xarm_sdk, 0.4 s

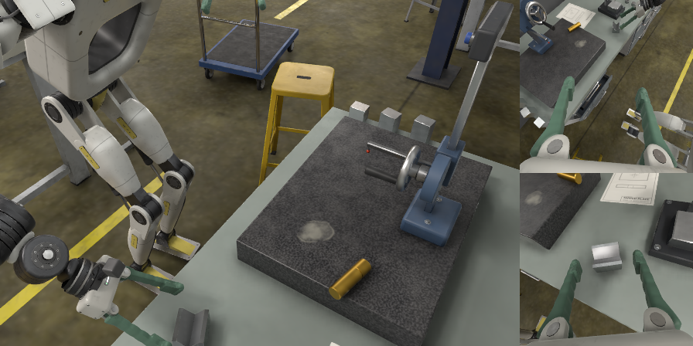R 606 -584 926, 70 30 -64, 40 -92 0, 105. L 419 30 1257, 32 -60 -73, -93 -35 -11, 124. Camera 958 -895 1694, -33 65 -68, 89 45 0
right.set_servo_cartesian([605.6, -583.7, 925.7, 179.6, -50.0, 23.8])
right.set_gripper_position(720)
left.set_servo_cartesian([418.9, 30.1, 1257.4, -171.1, -42.3, -75.5])
left.set_gripper_position(850)

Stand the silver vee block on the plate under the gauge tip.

right.set_servo_cartesian([629.6, -573.6, 886.8, 179.7, -50.0, 23.7])
left.set_servo_cartesian([419.1, 30.0, 1257.2, -171.1, -42.3, -75.5])
